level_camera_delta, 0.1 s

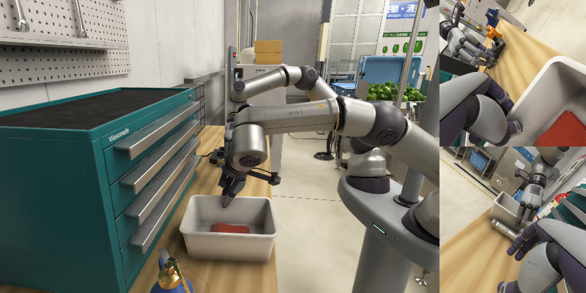R 58 361 845, -4 98 -17, -17 -17 -97, 46, tips 16 20 137, 25 83 138, 6 83 138, -11 30 88. L 16 388 628, -35 94 4, -13 0 -99, 0, tips 17 -42 136, 23 -58 137, 5 -58 137, -11 -28 71. Camera 464, 0 33 94, 100 1 0

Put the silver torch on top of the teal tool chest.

R500500500500500500501t500500500i500500500r500500500 L500500506500501500500t501493498i500503499m500503498r500500501
